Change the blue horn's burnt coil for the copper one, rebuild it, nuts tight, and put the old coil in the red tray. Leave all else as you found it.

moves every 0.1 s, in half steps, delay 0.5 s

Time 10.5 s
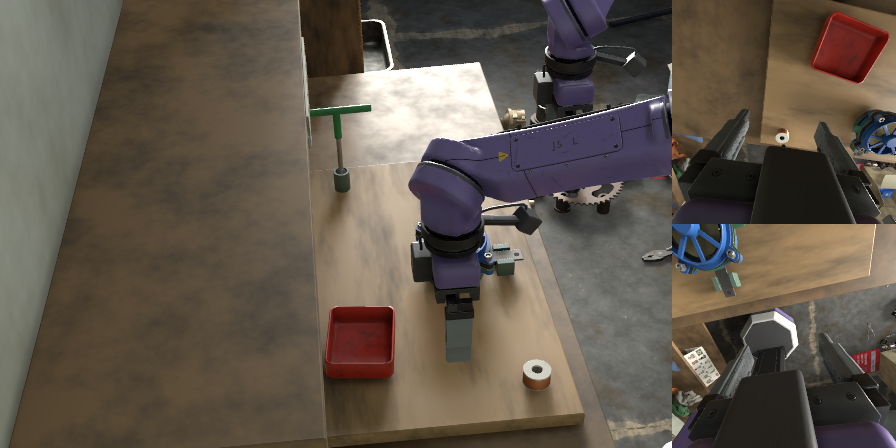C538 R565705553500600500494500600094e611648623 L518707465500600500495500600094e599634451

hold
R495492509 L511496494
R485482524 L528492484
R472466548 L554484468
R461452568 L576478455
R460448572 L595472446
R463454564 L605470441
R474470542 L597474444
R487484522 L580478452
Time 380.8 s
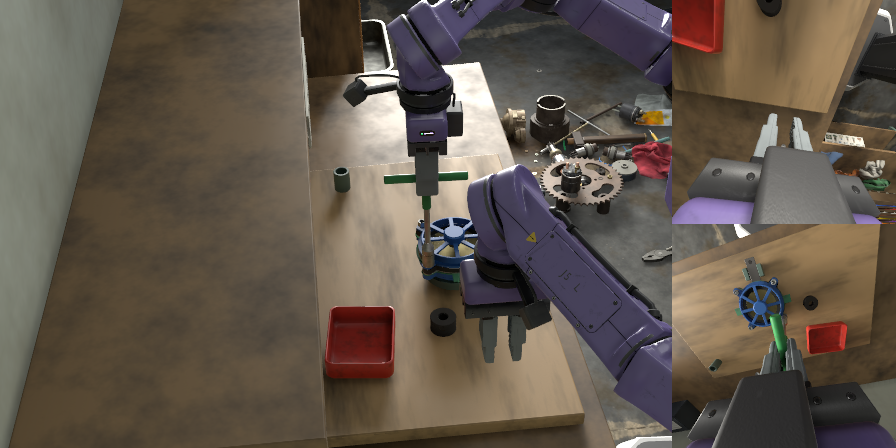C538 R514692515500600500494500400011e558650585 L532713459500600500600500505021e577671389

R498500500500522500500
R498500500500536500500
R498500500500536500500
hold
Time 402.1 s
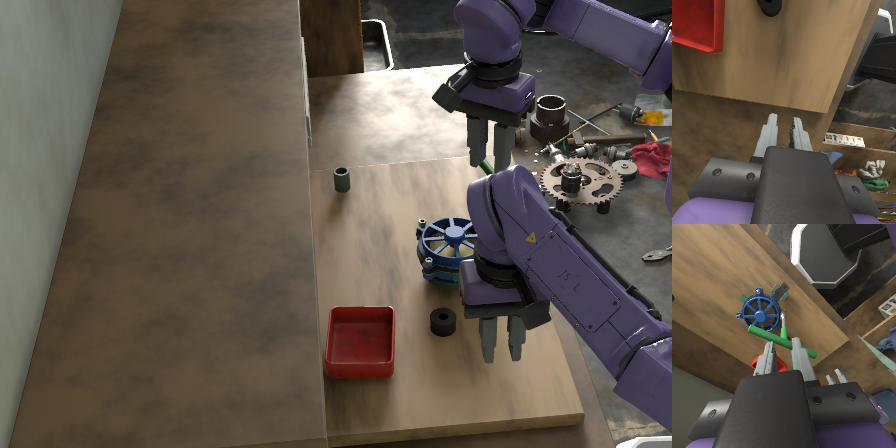C538 R534684516500600500589500454024e554661592 L532713459500600500600500505021e577671389

R502528502
hold
R502500500
hold
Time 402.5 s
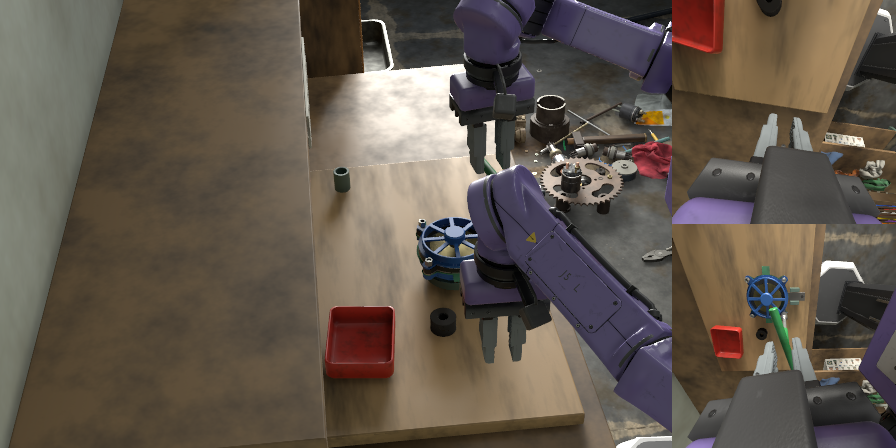C538 R534684516500600500597500523024e552665591 L532713459500600500600500505021e577671389

R498500500500502500476
hold
hold
hold
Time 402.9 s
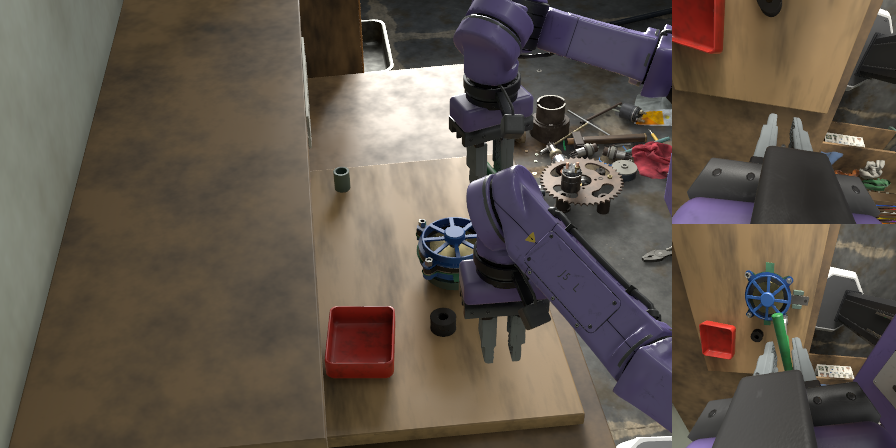C538 R534692516500600500594500535024e551671591 L532713459500600500600500505021e577671389

R500500500500506500500
R500500500500546500500
R500500500500590500500
R500500500500626500500
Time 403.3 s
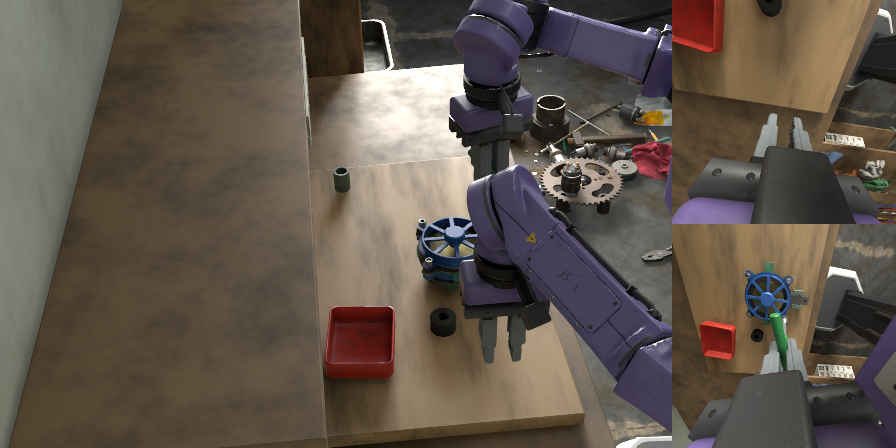C538 R534692516500600500594500534011e551671591 L532713459500600500600500505021e577671389

R500500500500636500500e525442513
R500500500500638500500
R500500500500638500500
R500500500500638500500e531442504
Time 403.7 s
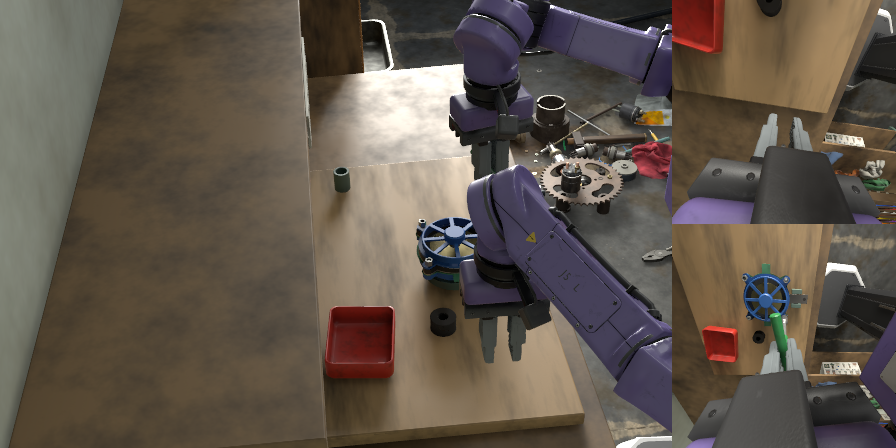C538 R534692516500600500598500520011e551670592 L532713459500600500600500505021e577671389

R500500500500638500500
R498500500502636500500
R498500500502636500500e535442493
R498500500502638500500
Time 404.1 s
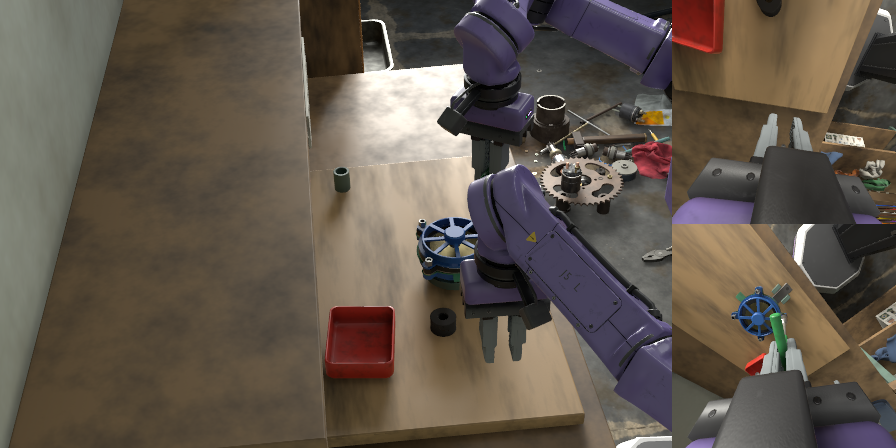C538 R534692516500600500582500443011e556660594 L532713459500600500600500505021e577671389

R500500500502638502500e538446488
R500500500500638502500
R500500500502638502500
R500500500500638500500e546448477
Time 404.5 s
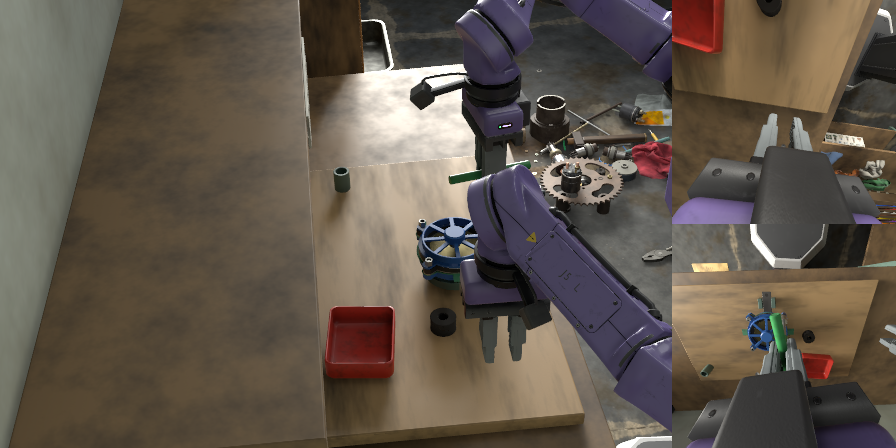C538 R534692516500600500513500401011e562650595 L532713459500600500600500505021e577671389

R500500500502638500500
R500500500500638500500
R500500500500638500500e548454464
R500500500500638500500
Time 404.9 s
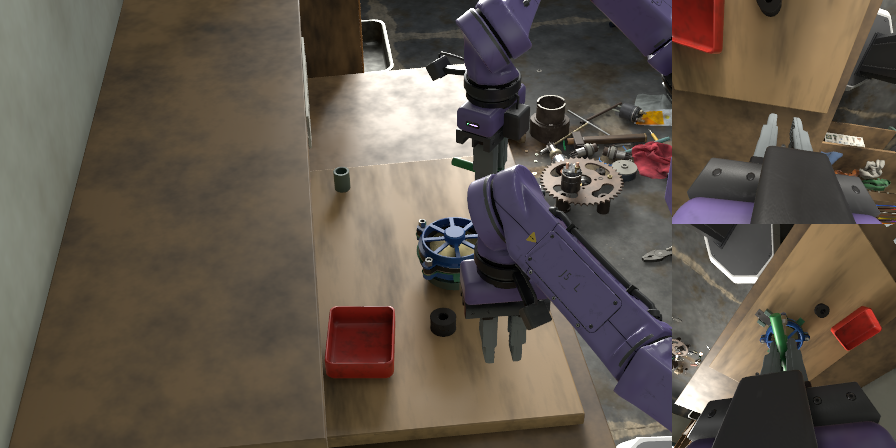C538 R534692516500600500435500424011e568640593 L532713459500600500600500505021e577671389

R500500498502636500500
R498500498502636500500e548464456
R500500498502638502500e527482474
R500500500500638502500e511494494
